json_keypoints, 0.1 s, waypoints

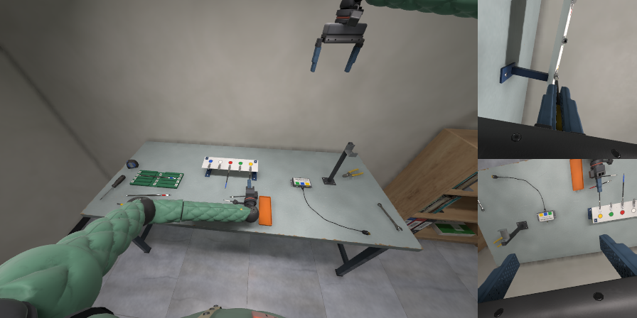R 800 -298 741, 0 0 -100, 0 100 0, 110. L 783 -34 119, 100 3 0, 0 0 100, 5. Camera 151 -1 880, 74 3 -67, 4 -100 0
{"right": {"points": [800.6, -298.0, 861.4, 800.4, -363.0, 741.4, 800.5, -233.0, 741.4]}, "left": {"points": [663.3, -38.3, 118.6, 783.2, -34.4, 131.8, 783.3, -34.4, 106.4]}}

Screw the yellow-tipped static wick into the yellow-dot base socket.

{"right": {"points": [799.9, -298.3, 861.5, 799.7, -363.4, 741.5, 799.9, -233.4, 741.4]}, "left": {"points": [662.9, -37.1, 116.1, 782.6, -37.7, 128.4, 783.0, -31.5, 109.4]}}
